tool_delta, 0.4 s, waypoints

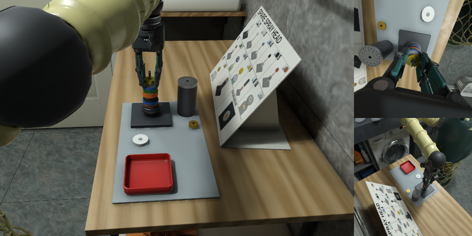R -67 397 741, 0 100 0, -100 0 4, 29. Camera 540, 1 59 81, 100 -2 0

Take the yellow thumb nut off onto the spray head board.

R500501500500499401491
